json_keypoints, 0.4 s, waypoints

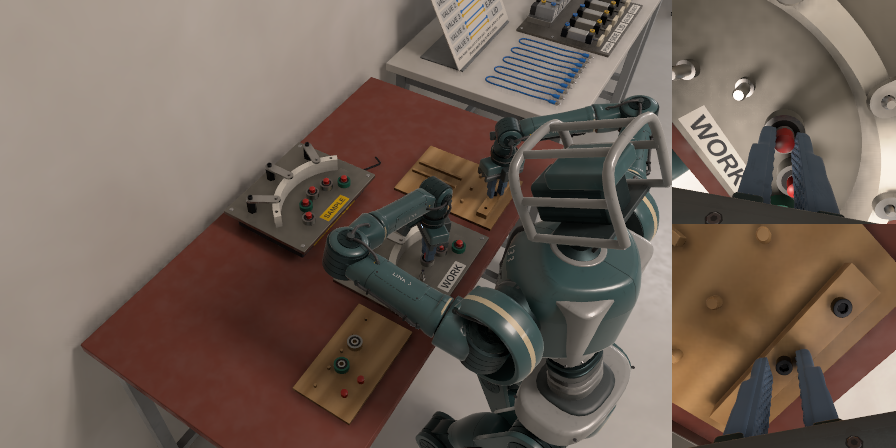R 387 -324 29, 0 0 -100, -41 -91 0, 21. L 368 -12 48, 0 1 -100, 88 -48 0, 15. Base. Camera -215 813 1239, 51 -45 -74, -69 -72 -3
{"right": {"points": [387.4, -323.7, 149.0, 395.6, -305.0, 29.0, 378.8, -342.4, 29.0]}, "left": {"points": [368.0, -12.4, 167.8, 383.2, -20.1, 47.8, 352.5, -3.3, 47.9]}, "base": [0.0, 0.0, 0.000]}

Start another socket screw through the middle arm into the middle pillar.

{"right": {"points": [387.6, -324.0, 148.9, 391.6, -314.8, 28.9, 383.4, -333.1, 29.0]}, "left": {"points": [367.5, -13.0, 158.3, 376.2, -17.2, 38.3, 358.6, -7.6, 38.3]}, "base": [0.0, 0.1, 0.000]}
